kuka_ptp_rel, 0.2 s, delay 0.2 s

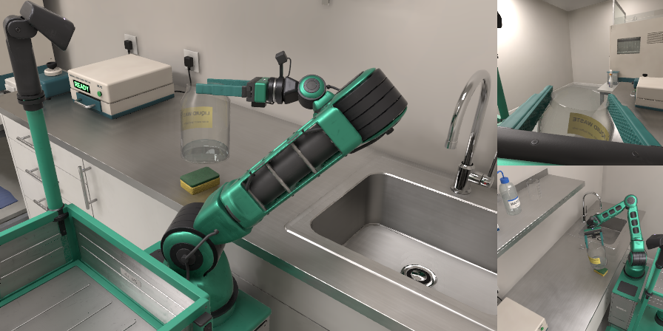R joints 62 44 80 124 -70 43 -34, 535 173 444, -50 86 0, 85 49 -21, 97. Camera -283 -677 859, 66 57 -49, 65 -76 0

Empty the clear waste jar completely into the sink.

PTP_REL {A1 7.73, A2 1.62, A3 1.29, A4 -0.13, A5 -1.33, A6 3.25, A7 6.51}
GRIP(87.2)
